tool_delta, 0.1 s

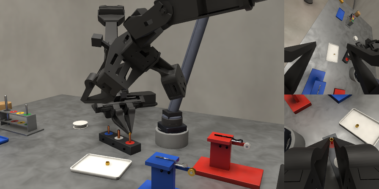R -40 262 718, 30 71 -64, -90 0 -43, 7. L -88 94 483, -63 63 45, 22 -41 89, 66. Camera 321, 0 21 98, 100 1 0

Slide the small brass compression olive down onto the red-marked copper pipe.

R500500501500500500493 L500500500
